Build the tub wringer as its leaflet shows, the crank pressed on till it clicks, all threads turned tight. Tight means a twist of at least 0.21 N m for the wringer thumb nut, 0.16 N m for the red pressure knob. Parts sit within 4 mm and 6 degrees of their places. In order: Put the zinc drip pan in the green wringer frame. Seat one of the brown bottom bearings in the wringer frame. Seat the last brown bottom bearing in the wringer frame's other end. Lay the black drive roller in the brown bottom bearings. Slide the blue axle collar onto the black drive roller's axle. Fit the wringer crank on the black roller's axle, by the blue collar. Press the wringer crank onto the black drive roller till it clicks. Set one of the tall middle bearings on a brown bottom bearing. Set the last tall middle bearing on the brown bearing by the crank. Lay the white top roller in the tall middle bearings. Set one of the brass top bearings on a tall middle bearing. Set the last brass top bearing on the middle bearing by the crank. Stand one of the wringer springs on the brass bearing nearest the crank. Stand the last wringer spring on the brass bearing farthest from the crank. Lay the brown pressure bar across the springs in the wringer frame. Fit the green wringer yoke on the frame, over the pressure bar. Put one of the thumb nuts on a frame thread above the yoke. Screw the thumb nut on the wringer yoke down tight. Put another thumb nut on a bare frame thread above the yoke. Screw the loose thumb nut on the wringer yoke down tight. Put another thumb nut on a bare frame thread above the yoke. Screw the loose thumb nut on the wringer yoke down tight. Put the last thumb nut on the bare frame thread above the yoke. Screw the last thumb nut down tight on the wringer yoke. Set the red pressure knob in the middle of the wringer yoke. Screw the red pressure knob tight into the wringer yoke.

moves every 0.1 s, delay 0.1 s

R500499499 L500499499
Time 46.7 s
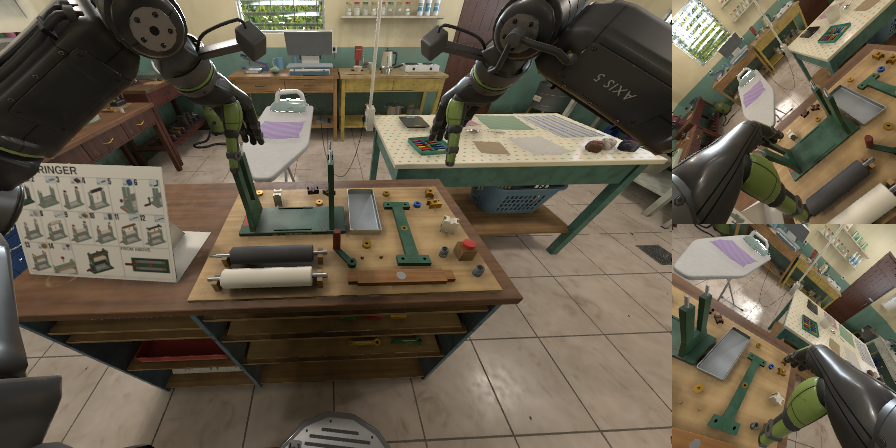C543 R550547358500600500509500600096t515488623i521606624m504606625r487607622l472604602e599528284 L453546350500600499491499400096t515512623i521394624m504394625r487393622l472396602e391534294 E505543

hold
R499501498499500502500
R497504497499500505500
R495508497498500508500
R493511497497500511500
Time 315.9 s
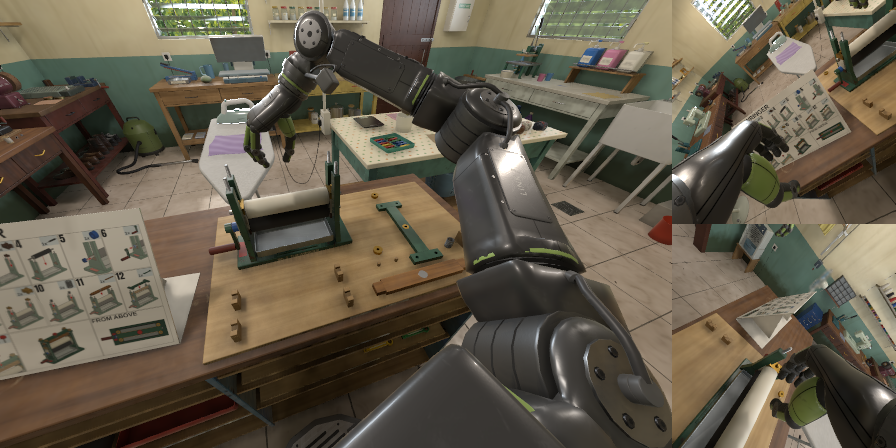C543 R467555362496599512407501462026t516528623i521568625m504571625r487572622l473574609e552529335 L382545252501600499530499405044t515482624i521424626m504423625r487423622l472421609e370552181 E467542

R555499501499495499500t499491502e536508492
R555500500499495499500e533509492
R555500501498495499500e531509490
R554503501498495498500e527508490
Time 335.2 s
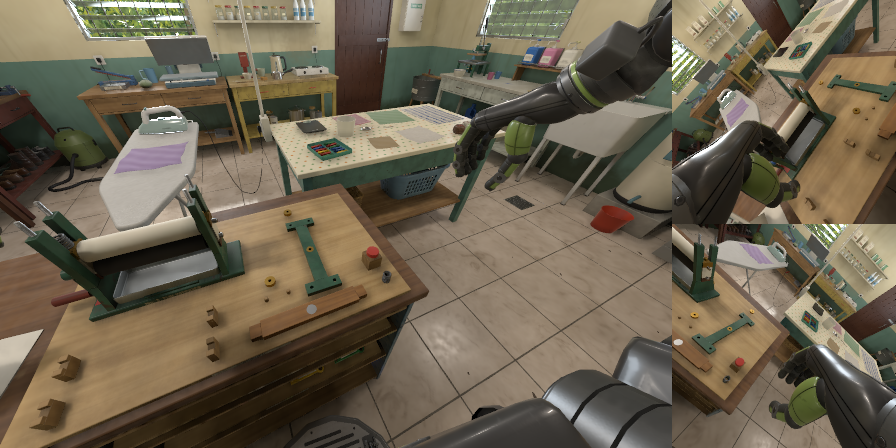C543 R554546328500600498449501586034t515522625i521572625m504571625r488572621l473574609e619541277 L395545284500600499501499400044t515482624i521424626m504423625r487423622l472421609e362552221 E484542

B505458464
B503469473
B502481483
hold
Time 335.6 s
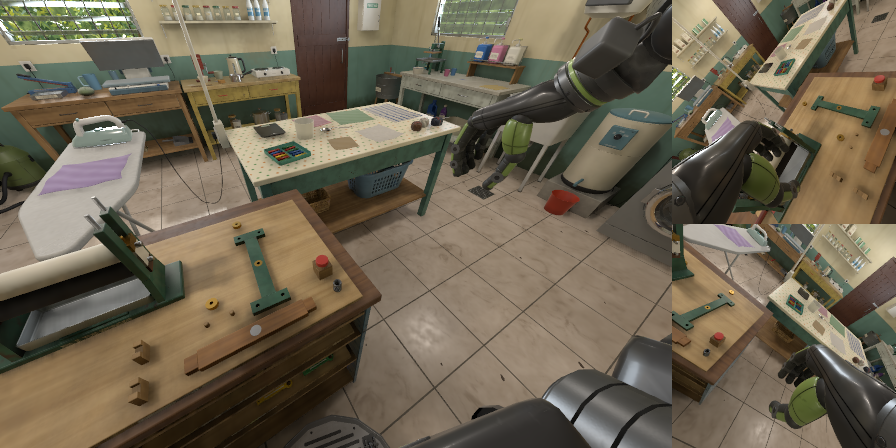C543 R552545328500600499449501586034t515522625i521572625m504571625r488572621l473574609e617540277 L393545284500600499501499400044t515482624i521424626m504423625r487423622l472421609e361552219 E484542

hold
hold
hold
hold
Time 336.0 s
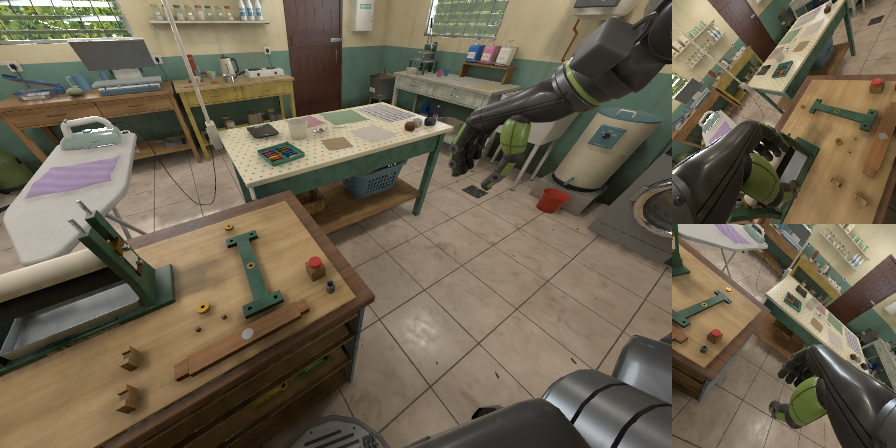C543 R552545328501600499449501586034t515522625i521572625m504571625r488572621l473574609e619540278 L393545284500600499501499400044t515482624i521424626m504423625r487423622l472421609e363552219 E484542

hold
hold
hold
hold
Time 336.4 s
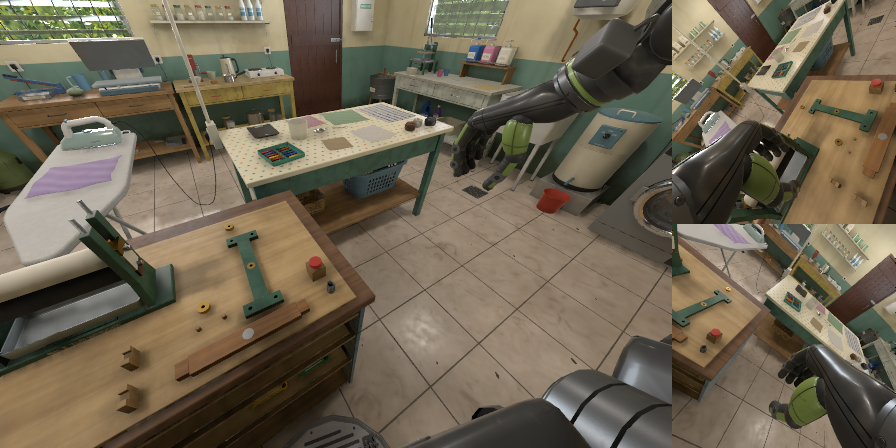C543 R553545328500600499449501586034t515522625i521572625m504571625r488572621l473574609e618540278 L394545284500600499501499400044t515482624i521424626m504423625r487423622l472421609e362552220 E484542

hold
E504500
E523500
E554500
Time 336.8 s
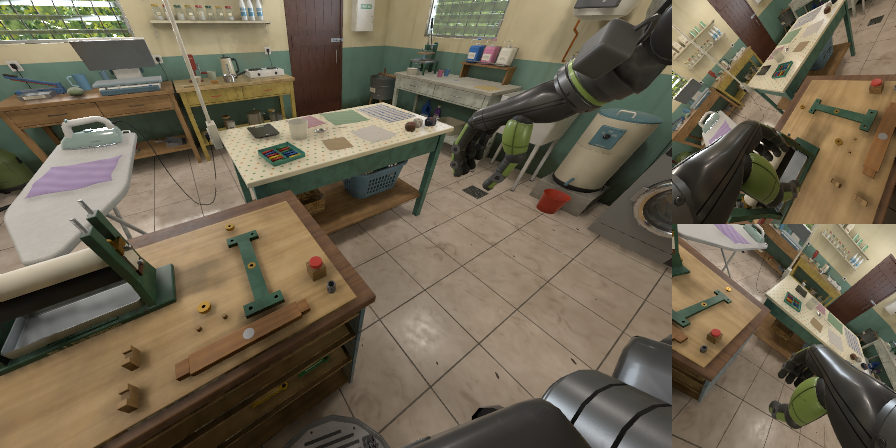C543 R553545328501600499450501586034t515522625i521572625m504571625r488572621l473574609e619540277 L394545284500600499501499400044t515482624i521424626m504423625r487423622l472421609e362552221 E484542

E587500
E612500
E619500
E609500
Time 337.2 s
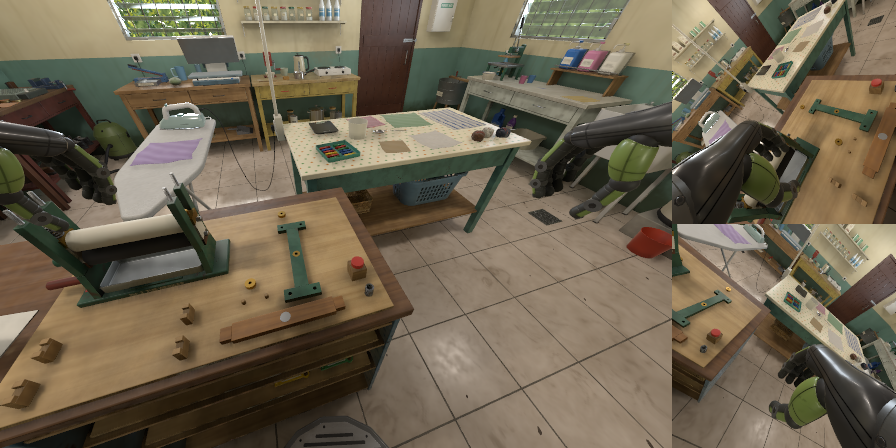C543 R581545306500600499478501597034t515522625i521572625m504571625r488572621l473574609e628540238 L416545312500600499471499404044t515482624i521424626m504423625r487423622l472421609e366552261 E502542

E582500
hold
hold
hold
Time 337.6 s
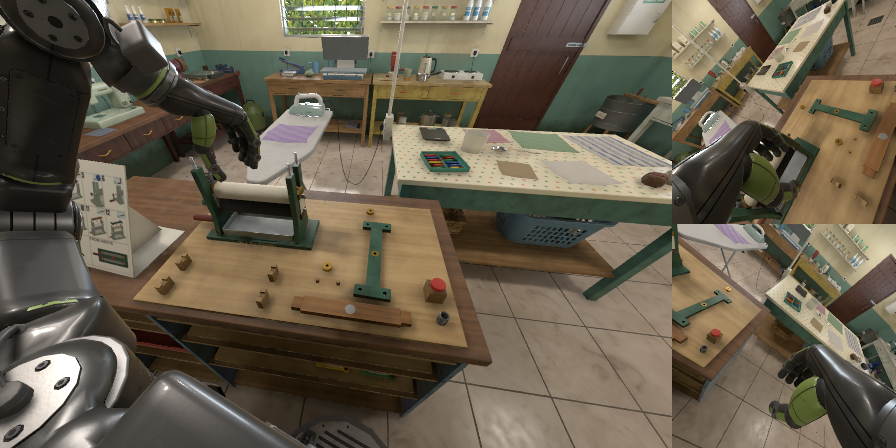C543 R605545267500600499517501599034t515522625i521572625m504571625r488572621l473574609e623540186 L455545336499600499436499423044t515482624i521424626m504423625r487423622l472421609e390552308 E524542

hold
hold
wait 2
L509505496500504500500t500495500i500505500m500504500r500505500l500504500
L519512492500509500500
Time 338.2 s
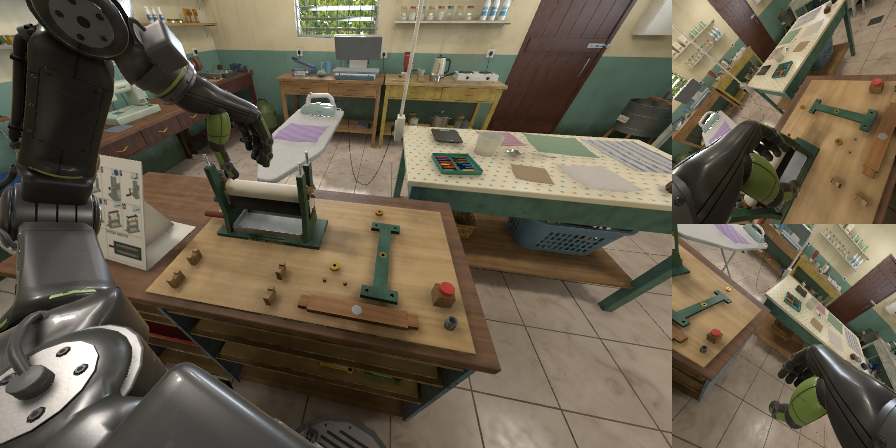C543 R606545265500600499519501598034t515522625i521572625m504571625r488572621l473574609e622540183 L458545337499600499434499425044t515482624i521424626m504423625r487423622l472421609e392552310 E526542

L531519489500514500500t500496500m500504500l500504500
L538524486500517500500t500497499i500502499m500500501
L542527485500518500500t501492499i500504499m500501500
L542526485500519499500t500501500i501500500
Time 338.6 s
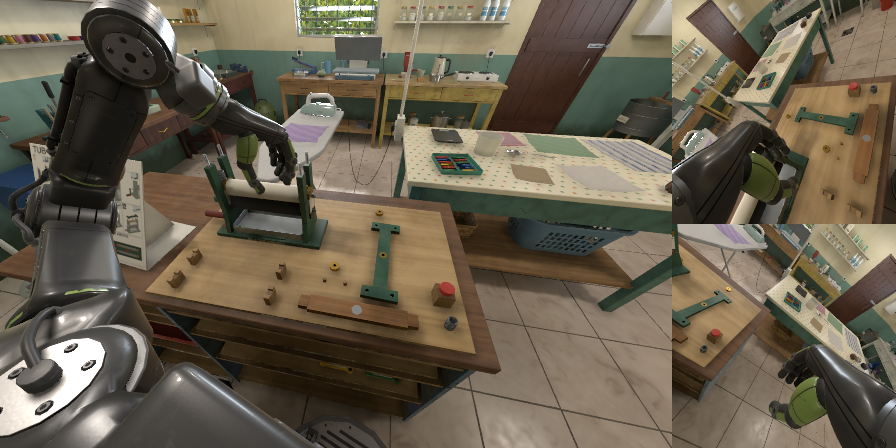C543 R606545265500600499519501598034t515522625i521572625m504571625r488572621l473574609e622540183 L470553333499600499421499438034t515477624i521429625m504427625r487428622l472426609e396555314 E526542

L542527484500519499500i500499501m500502500
L542527484500519499500
L542527484500519500500
L542526485500519500500
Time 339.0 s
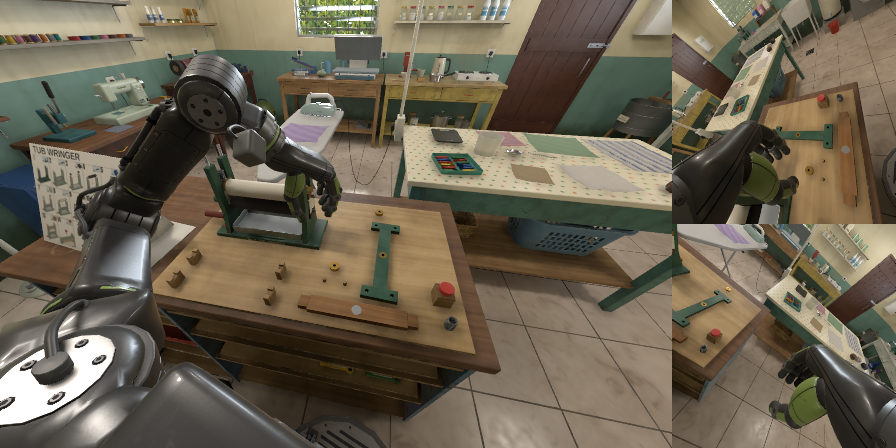C543 R606545265500600499519501598034t515522625i521572625m504571625r488572621l473574609e622540183 L488565327499600499407499463034t515477624i521429626m504428625r487428622l472426609e406562321 E526542

L542526485500519499500
L541526485500518499500
L541527484500518499500
L541526484500519499500
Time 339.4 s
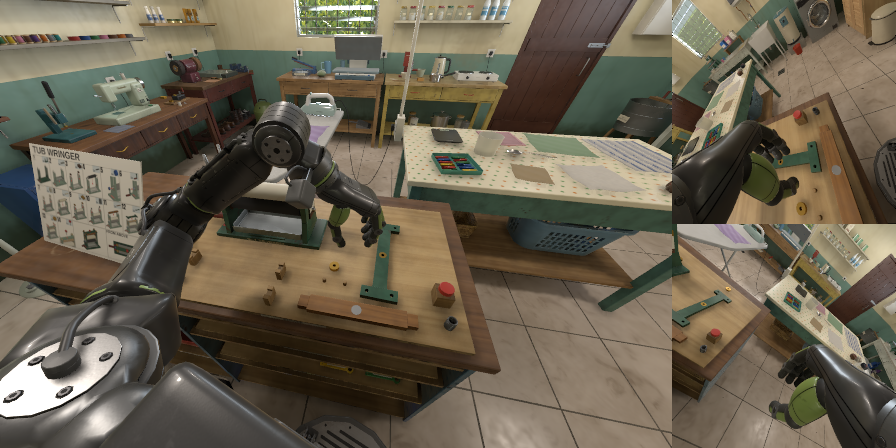C543 R606545265500600499519501598034t515522625i521572625m504571625r488572621l473574609e621540183 L507577320499600499400499490034t515478624i521429626m504429625r487428622l472426609e421570327 E526542

L541526485500519499500
L541526485500518499500
L541526485500518499500
L541527485500519499500
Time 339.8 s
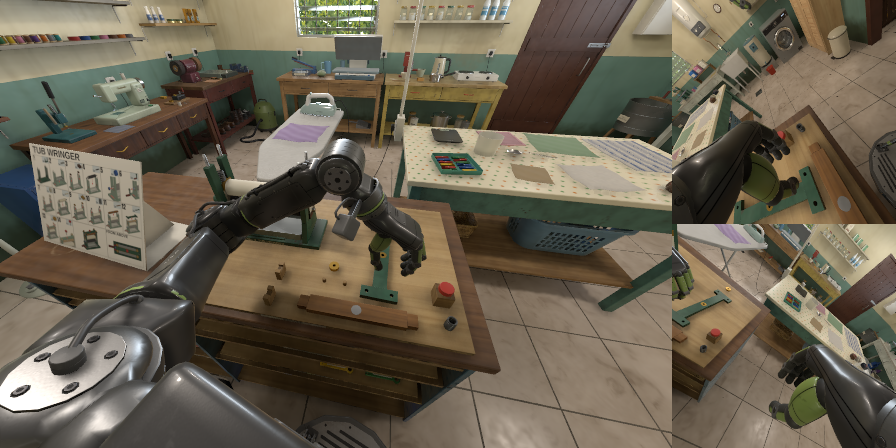C543 R606545264500600499519501598034t515522625i521572625m504571625r488572621l473574609e621540183 L525589314499600499402499519034t515478624i521429626m504429625r487428622l472426609e438578329 E526542

L541527485500519499500
L540526485500519499500
L541526485500518499500
L539525485501517499500
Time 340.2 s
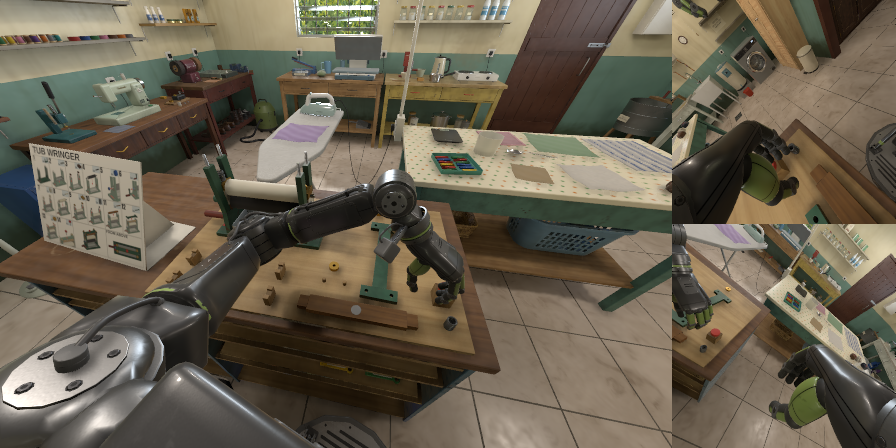C543 R606545264500600499519501598034t515522625i521572625m504571625r488572621l473574609e621540183 L543601307499600498411500546034t515478624i521429626m504429625r487428622l472426609e456584328 E526542

L531520487501515499500
L522514491500511499500
L511507495
L502502498500501500500
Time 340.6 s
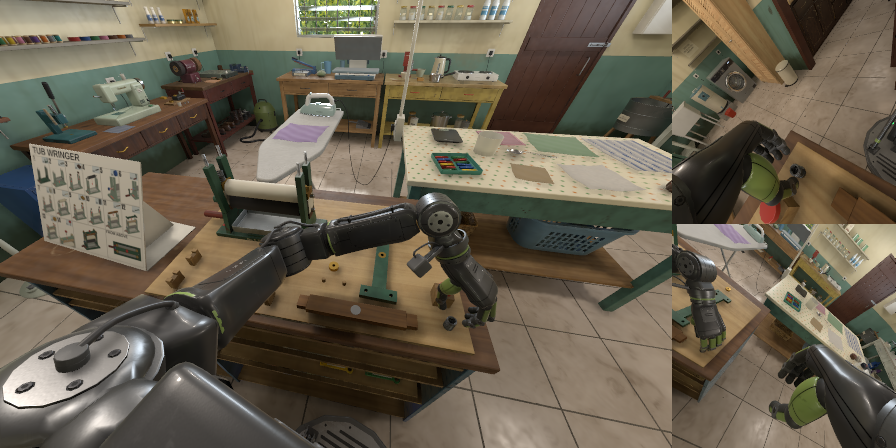C543 R605545264500600499519501598034t515522625i521572625m504571625r488572621l473574609e621540183 L557610302499600499424500565034t515478624i521429626m504429625r487428622l472426609e471586323 E526542

L498499500
hold
hold
hold
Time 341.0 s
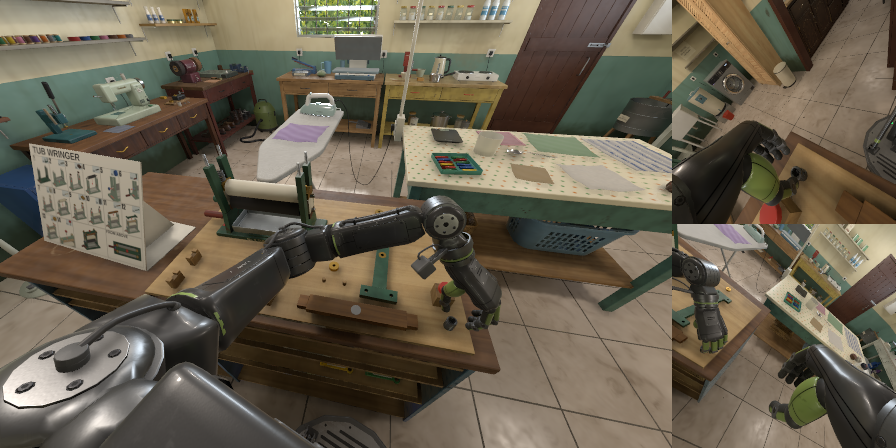C543 R605545264500600499519501598034t515522625i521572625m504571625r488572621l473574609e621540183 L559611302499600499424500565034t515478624i521429626m504429625r487428622l472426609e472586323 E526542

hold
L498498501
hold
hold
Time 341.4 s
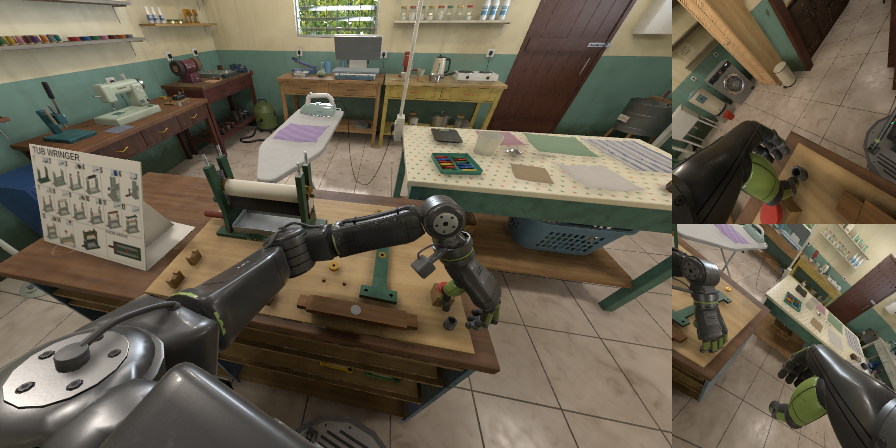C543 R605545264500600499519501598034t515522625i521572625m504571625r488572621l473574609e621540183 L558611302499600499424500565034t515478624i521429626m504429625r487428622l472426609e472586323 E526542

hold
L499509500
L499519500501500500500
L498523500
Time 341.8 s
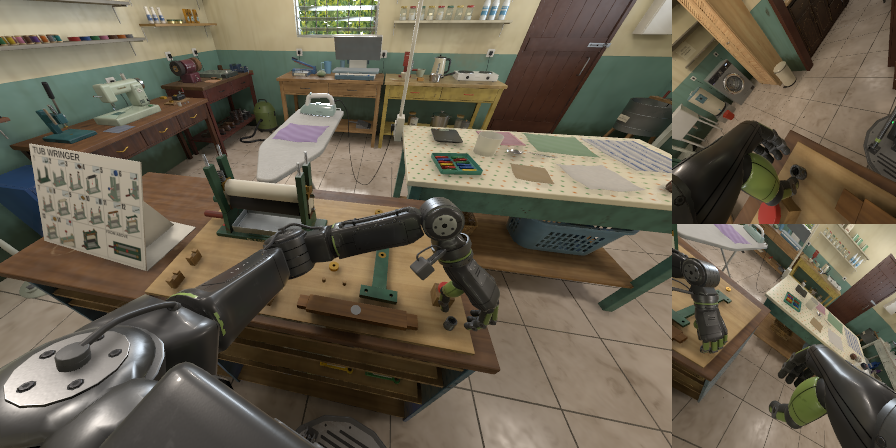C543 R605545264500600499519501598034t515522625i521572625m504571625r488572621l473574609e621540183 L558614302499600499424500565034t515478624i521429626m504429625r487428622l472426609e472586323 E526542

L498520500
L498513500
hold
hold
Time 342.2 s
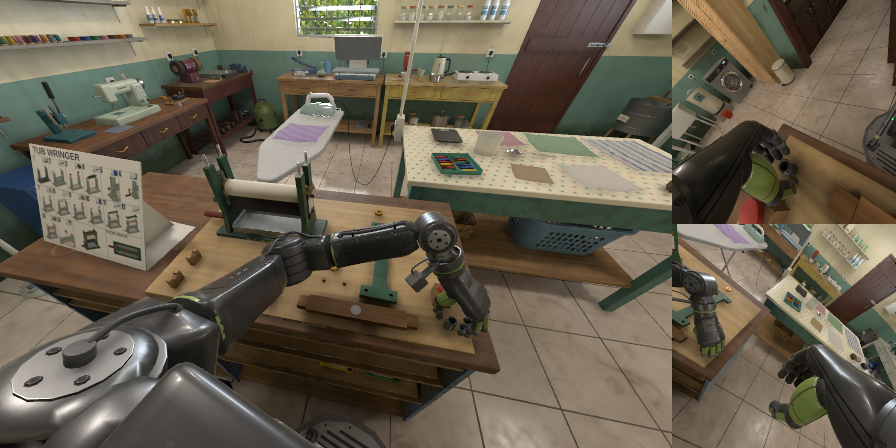C543 R605545264500600499519501598034t515522625i521572625m504571625r488572621l473574609e621540183 L558621302499600500424499565034t515478624i521429626m504429625r487428622l472426609e470590321 E526542

Lt500495500i500508500m500506500r500506500l501506500
Lt500489500i500513500m500512500r500512500l501512500
Lt500489500i500507499m500512499r500512500l500512500
Lt500494500i500506499m500506499r500506500l500505500
Lt500500499m500500499r500507500l500507500
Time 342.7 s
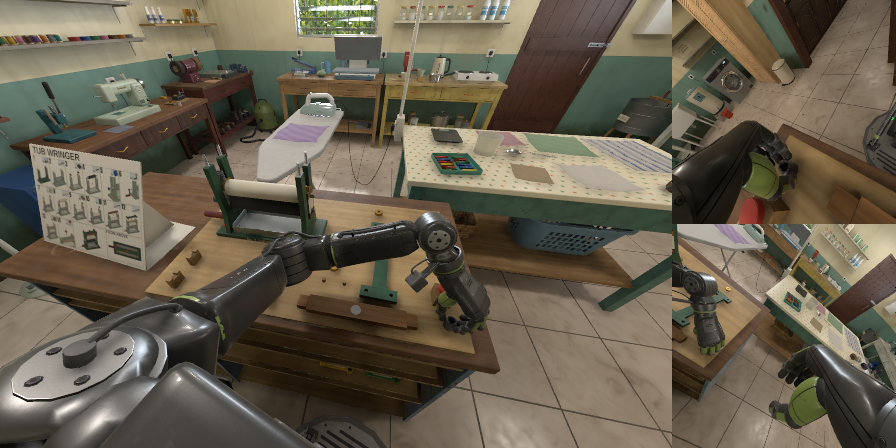C543 R605545264500600499519501598034t515522625i521572625m504571625r488572621l473574609e621540183 L558621302499600500424499565016t515470624i521439626m504438626r487439622l473437610e470591321 E526542

Lt500496498i500505499m500501499r500505500
Lt501493498i500505499m500502499
Lt500495499i500503499
hold
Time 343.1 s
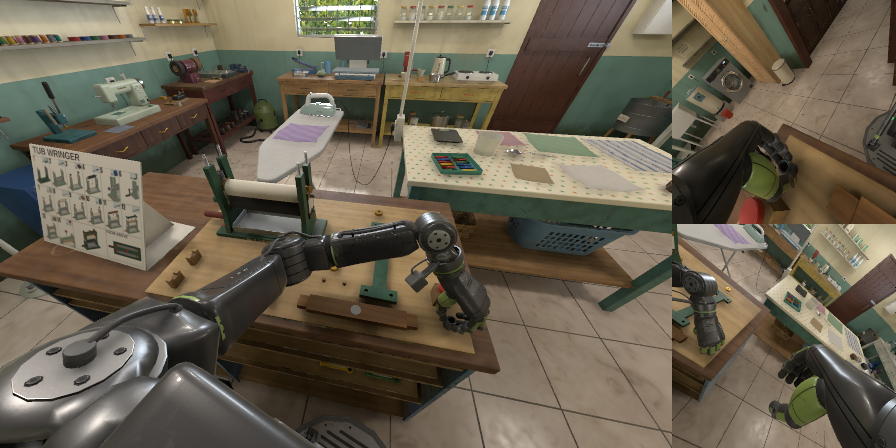C543 R605545264500600499519501598034t515522625i521572625m504571625r488572621l473574609e621540183 L558621302499600500424499565015t515470624i521441625m504438625r487445622l472443610e470590321 E526542

hold
L498489500
L495478503
L487471512500499500500
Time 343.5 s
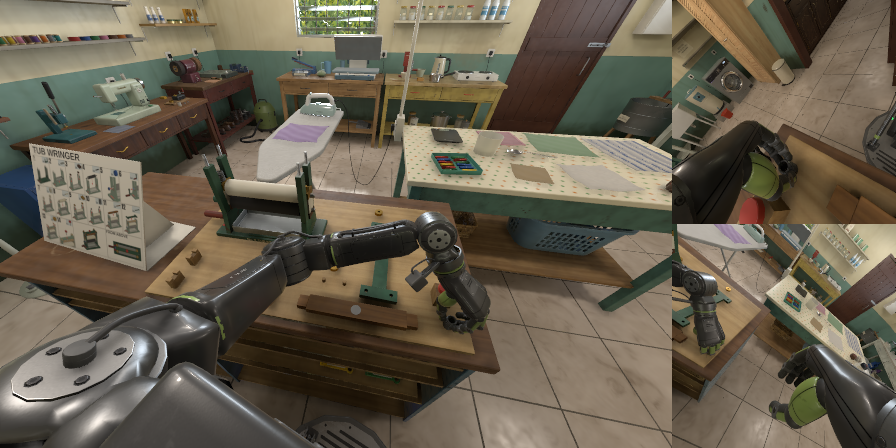C543 R605545264500600499519501598034t515522625i521572625m504571625r488572621l473574609e621540183 L558620302499600500424499565015t515470624i521441625m504439625r487445622l472444610e470590321 E526542

L478469521500498500500
L471468526500497500500
L469467529500496500500
L469467530500496500500e476481512
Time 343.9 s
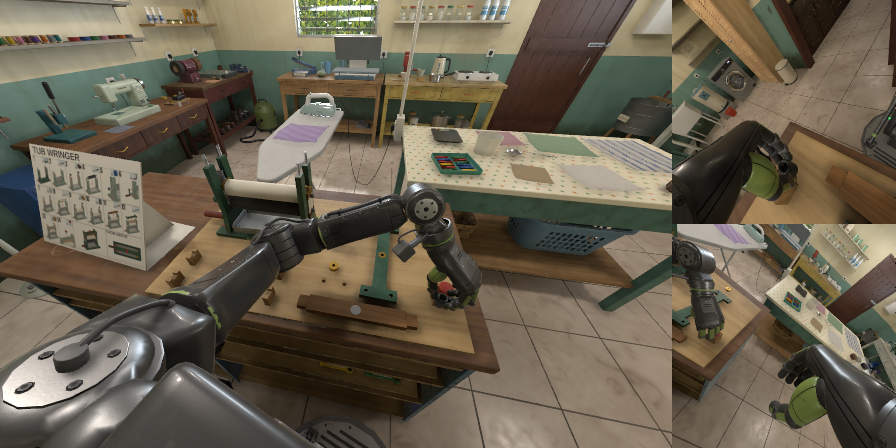C543 R605545264500600499519501598034t515522625i521572625m504571625r488572621l473574609e621540183 L550607310499600500422499563015t515470624i521441625m504439625r487445622l472444610e464584326 E526542

L469467530500497500500t501494498i499504499
L469467529500497500500t501495499
L469466529500496500500i500503499
L469467530500496501500
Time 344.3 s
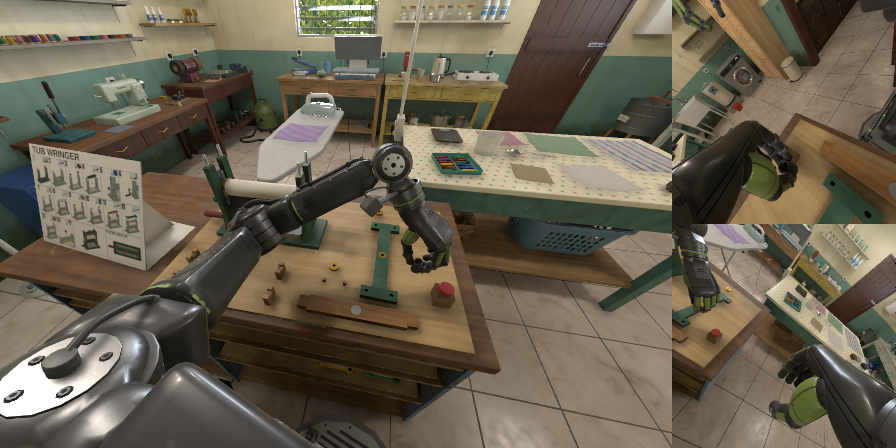C543 R606545264500600499519501598034t515522625i521572625m504571625r488572621l473574609e621540183 L538593323500600500419500559014t515469624i521441625m504439625r487445622l472444610e454577330 E526542

L468467530500497501500
L469467530500497500500
L469467530501496500500
L469467529501496500500
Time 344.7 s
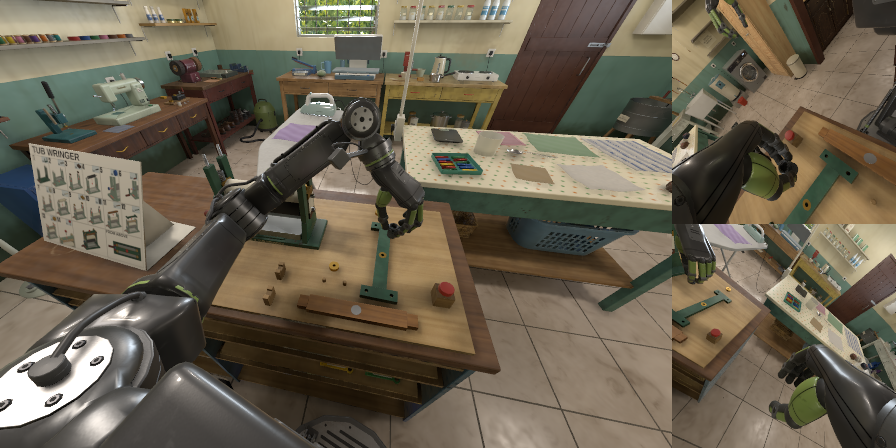C543 R606545264500600499519501598034t515522625i521572625m504571625r488572621l473574609e621540183 L525579337499600499416500554015t515469624i521441625m504439625r487445622l472444610e446569333 E526542

L468467529500496500500
L467469529500496501500e487476501
L465471530500495501500e482471500
L463475530500493500500e480475499
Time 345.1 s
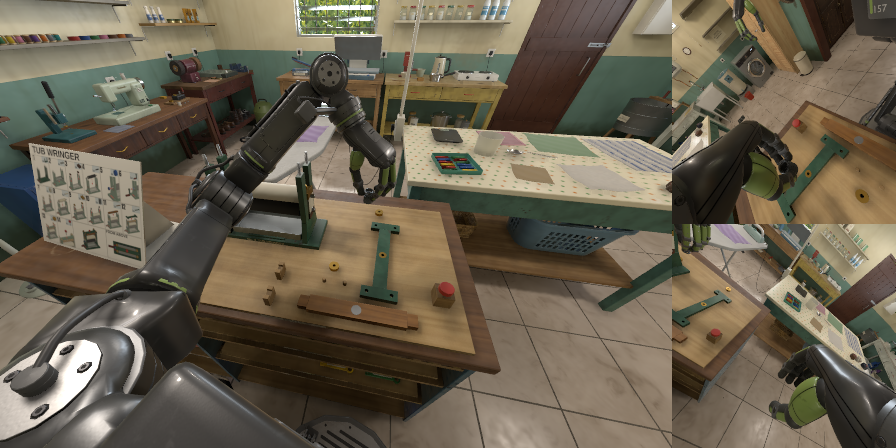C543 R606545264500600499519501598034t515522625i521572625m504571625r488572621l473574609e621540183 L511566350499600500413499549015t515469624i521441625m504439625r487445622l472444610e441560333 E526542

L461479529500491500500e479479496
L458482529501490500500e477479495
L457485529501489500500
L457487529501488500500
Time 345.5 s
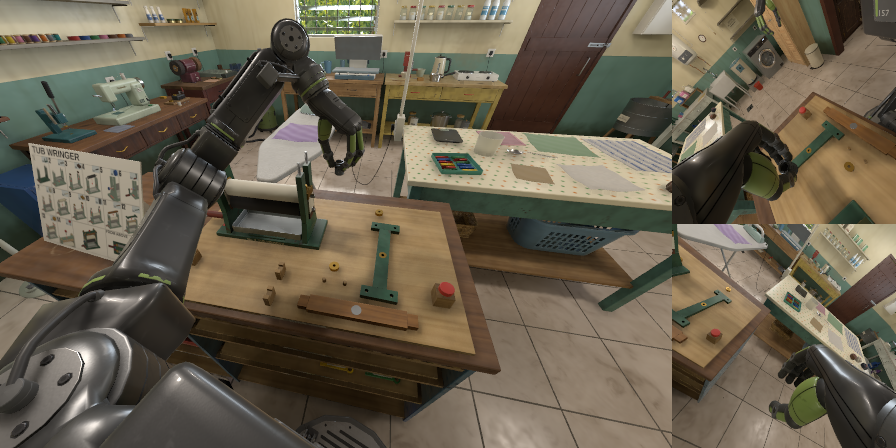C543 R606545264500600499519501598034t515522625i521572625m504571625r488572621l473574609e621540183 L495556363499600500407500538015t515469624i521441625m504439625r487445622l472444610e431549332 E526542

L459489528500488500500
L466496522500491500500t499495499m501502500
L476504516501493500500t499494498i499504499
L488513507t499495499
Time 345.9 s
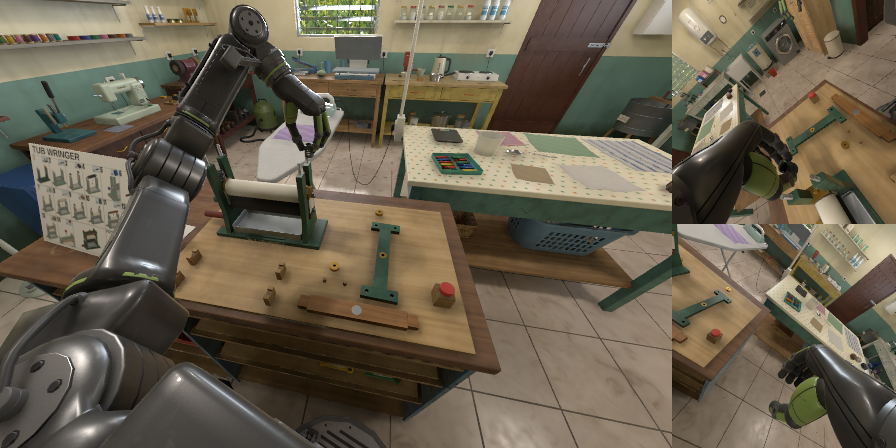C543 R606545264500600499519501598034t515522625i521572625m504571625r488572621l473574609e622540183 L478553375500600499402500522015t515469624i521441625m504439625r487445622l472444610e426545330 E526542

L496517501t500496499i499503499
L499511499i500503499
hold
hold
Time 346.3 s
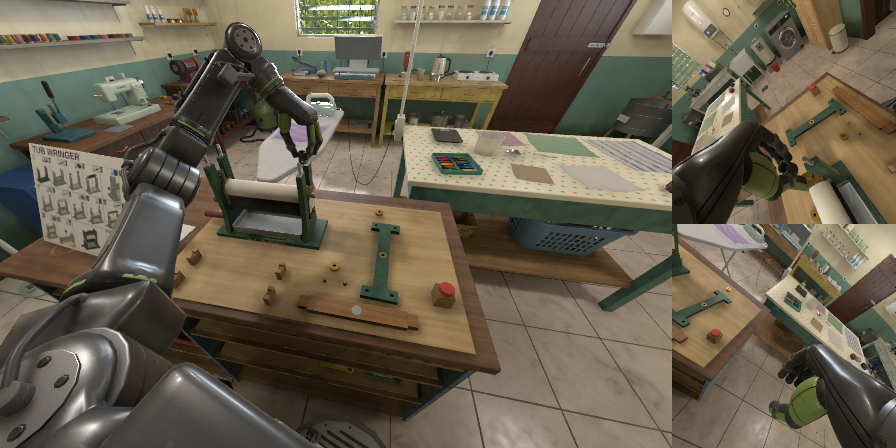C543 R606545264500600499519501598034t515522625i521572625m504571625r488572621l473574609e622540183 L475558377500600500402500519015t514470624i521441625m504438626r487445622l472444610e423549330 E526542

hold
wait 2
L500499498
hold
hold
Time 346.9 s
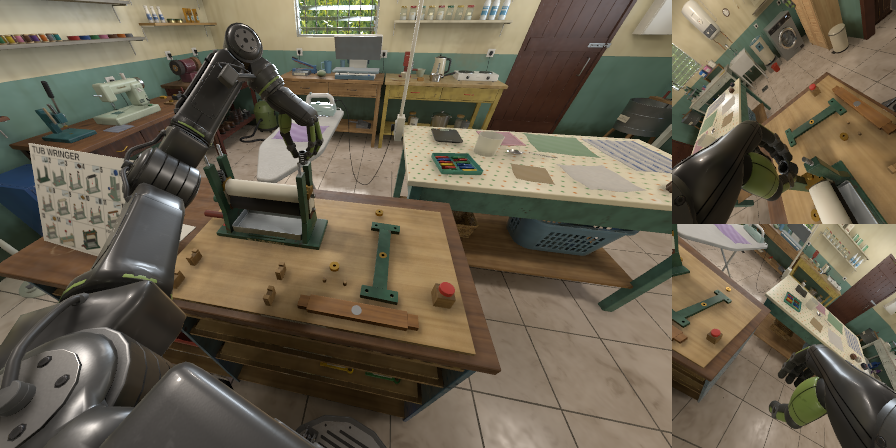C543 R606545264500600499519501598034t515522625i521572625m504571625r488572621l473574609e622540183 L475558377500600500402500519015t514470624i521441625m504438626r487445622l472444610e423549330 E526542

hold
L501508499499500500500t502495499
L502518499
L501524499
L499524499e490512496
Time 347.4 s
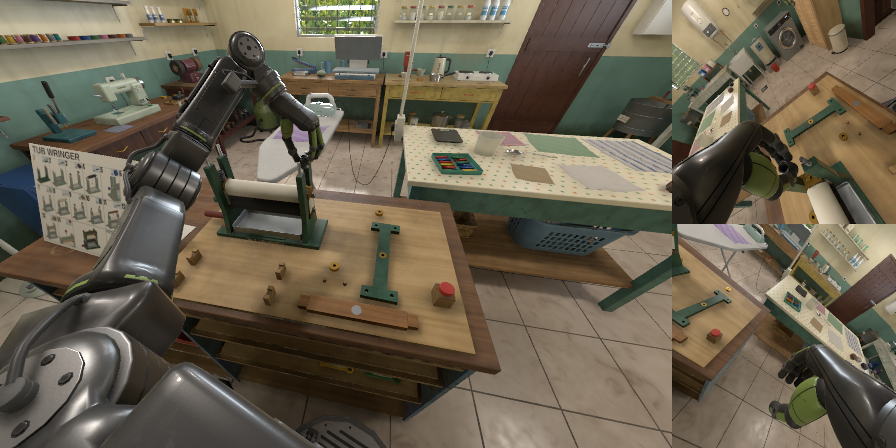C543 R606545264500600499519501598034t515522625i521572625m504571625r488572621l473574609e621540183 L476562377499600499402500519015t516470624i521441625m504439626r487445622l472444610e422551330 E526542

L498521499e491510496
L496517499e494508498
L496514499t499495498r500502499e494507497
L496511500
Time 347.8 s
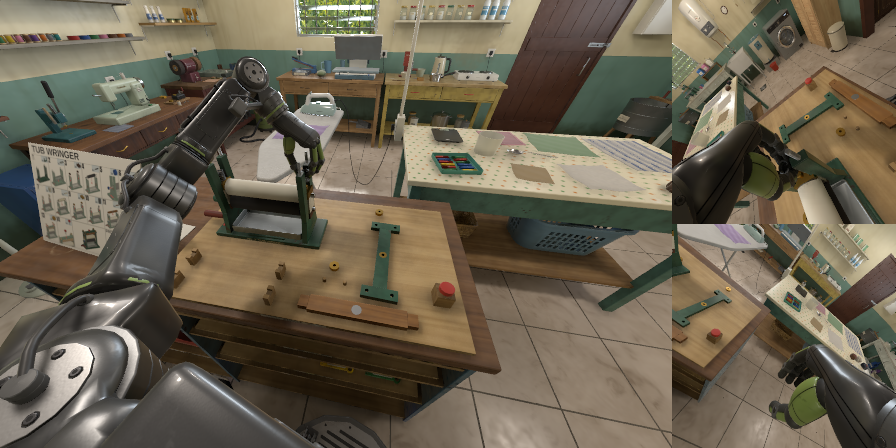C543 R606545264500600499519501598034t515522625i521572625m504571625r488572621l473574609e621540183 L476572376499600499402500519015t516470624i521441625m504439626r487444622l472444610e418556328 E526542

L496511500t499494498r501504498
L497509500t500493499i500504499
hold
Lm500503499r500503499l500502499
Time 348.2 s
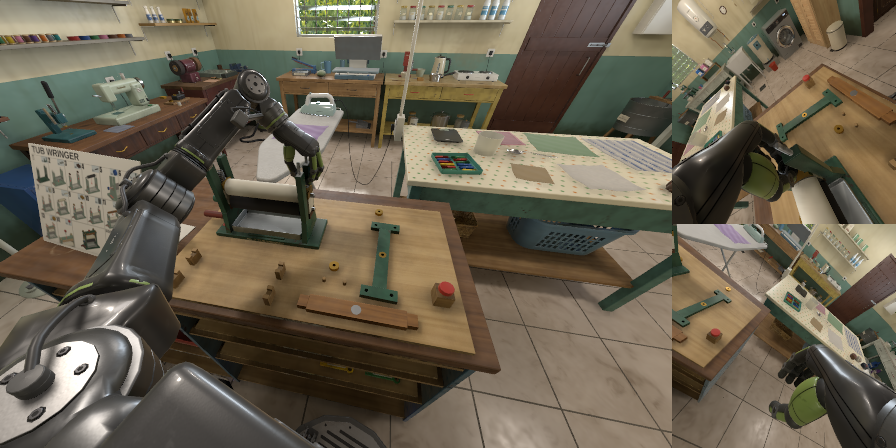C543 R606545264500600499519501598034t515522625i521572625m504571625r488572621l473574609e621540183 L475576377500600499402500520014t515469624i521442625m504439626r487444622l472443610e417558328 E526542

Lt501493498i499504499m500504499
hold
L497500500t500494499i500503499m500503499r501502499l501501500
Lt500498500i500501500m500501500r500501500l501500500
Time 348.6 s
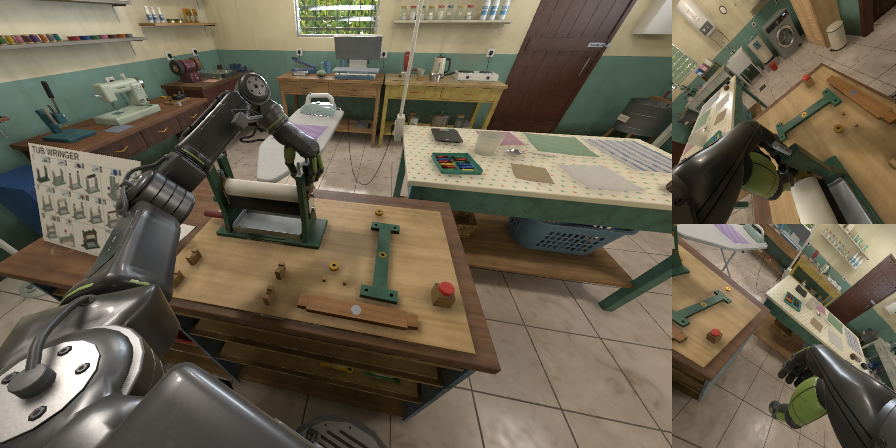C543 R606545264500600499519501598034t515522625i521572625m504571625r488572621l473574609e621540183 L475577377500600499402500520013t515469624i521442625m504439626r487443622l472444609e417558328 E526542

Lt500501500i501499500m500498500r500499500l500499500
Lt500503500i500497500m500496500r500497500l500498500
Lt500505500i500495500m500495500r500496500l500498500
Lt500507500i500490500m500493499r500486500l500486500
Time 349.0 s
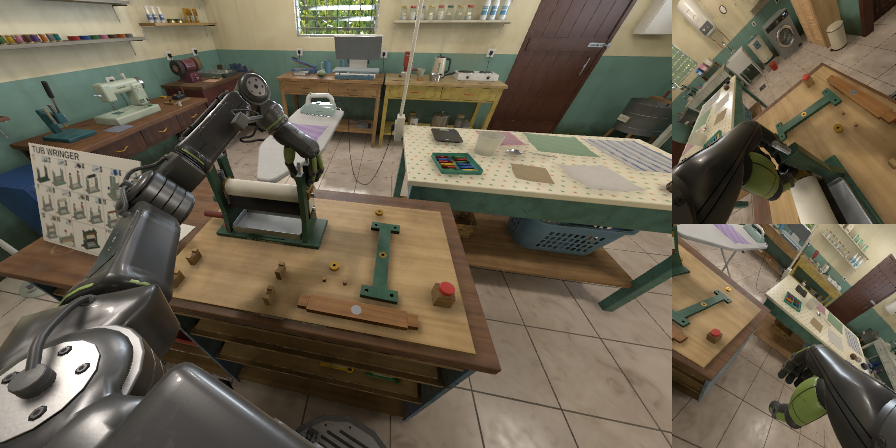C543 R606545264500600499519501598034t515522625i521572625m504571625r488572621l473574609e621540183 L475577377500600499402500519017t515471624i521441625m504437626r487441622l472442609e417558327 E526542

Lt500504500i500492500r500488499l500486499
Lm500497499r501493499l500488499
Ll500497500
Lr500501500
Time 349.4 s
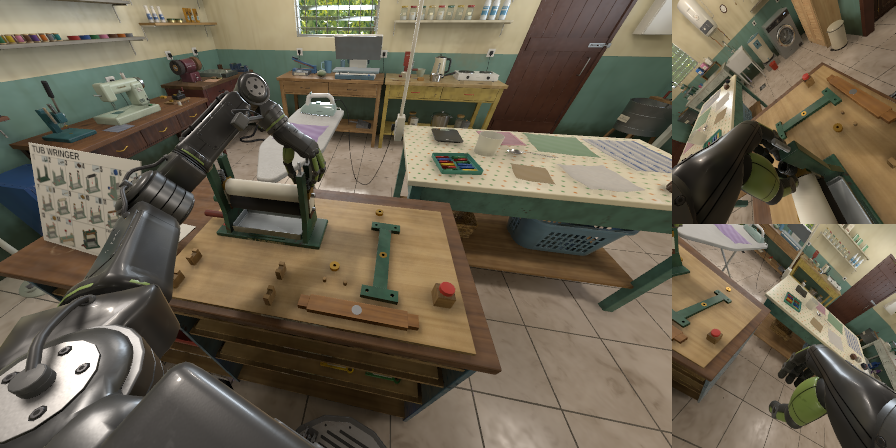C543 R606545264500600499519501598034t515522625i521572625m504571625r488572621l473574609e622540183 L475577377499600499402500519030t515476624i521431625m504430625r487429621l472428609e417558327 E526542

hold
Ll500501500
hold
hold
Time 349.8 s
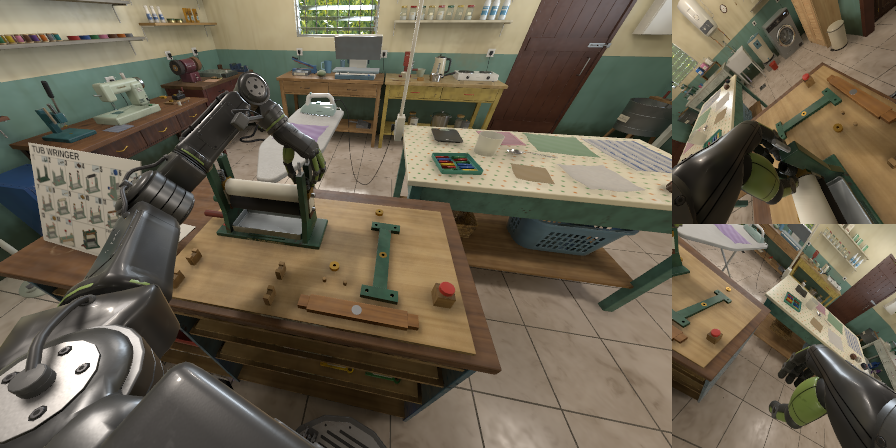C543 R606545264500600499519501598034t515522625i521572625m504571625r488572621l473574609e622540183 L475577377499600499402500519031t515476624i521431625m504430625r487430621l472428609e417558327 E526542

hold
L500487499t500501500i500498500m500498500r500498500l500498500
L500474499
L500464499r500499500
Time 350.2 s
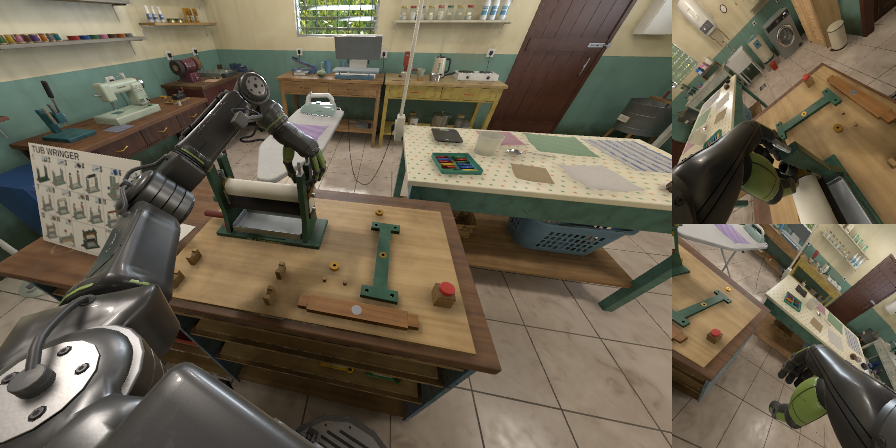C543 R606545264500600499519501598034t515522625i521572625m504571625r488572621l473574609e622540183 L475575377500600499402500519031t515476624i521431625m504430625r487429621l473428609e417557328 E526542

L499462498t500501500
L500464498
L499470499
L499482499
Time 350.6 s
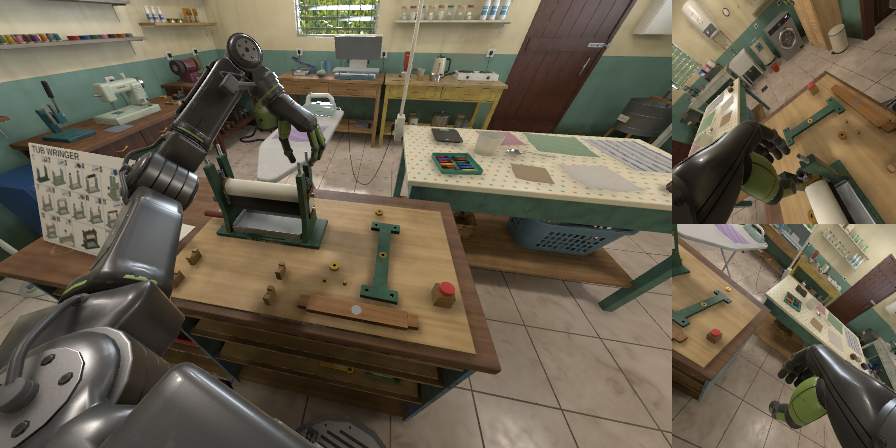C543 R606545264500600499519501598034t515522625i521572625m504571625r488572621l473574609e621540183 L475560377500600499402500519034t515477624i521429625m504428625r487428621l473426609e422549330 E526542

L499493499
hold
hold
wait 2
Lt500504501i500495501m500498501r500501500
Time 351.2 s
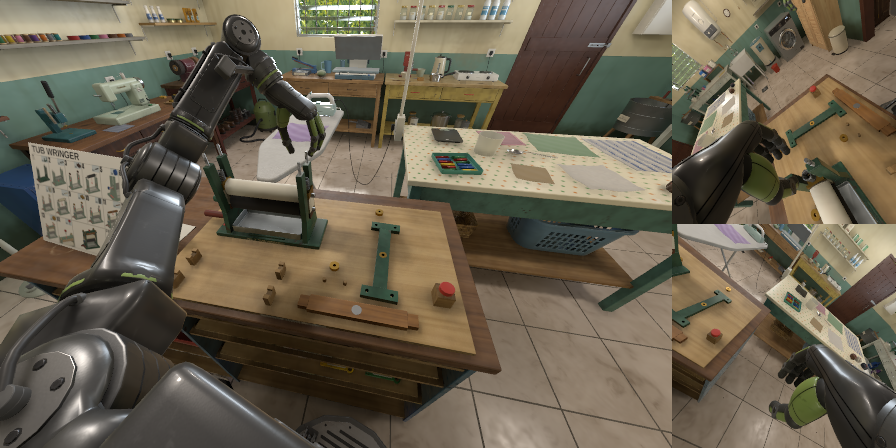C543 R606545264500600499519501598034t515522625i521572625m504571625r488572621l473574609e622540183 L475556377500600499402500519034t515478624i521429625m504428625r487428621l473426609e424547330 E526542

Lt500514502i501483502m500490502r501511495l501505499
Lt500526501i501476501m501477502r502529475l504522490
Lt500528498i502472498m502471500r502530455l507535469
Lt500521497m502476498r502517458l504526458
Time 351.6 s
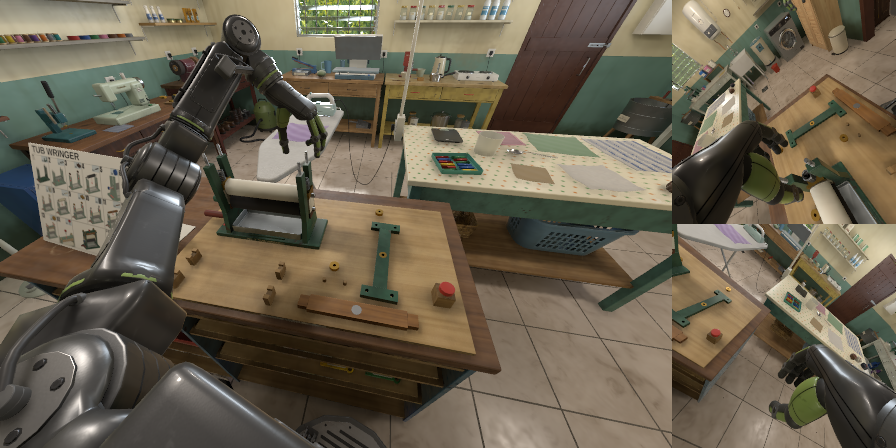C543 R606545264500600499519501598034t515522625i521572625m504571625r488572621l473574609e621540183 L475556377500600499402500519072t515497626i522408627m505412628r489451605l476442603e424547330 E526542

Lr501504475l501511464
Ll500501484
Lr500500494l501500494
Lr500499495l501499497
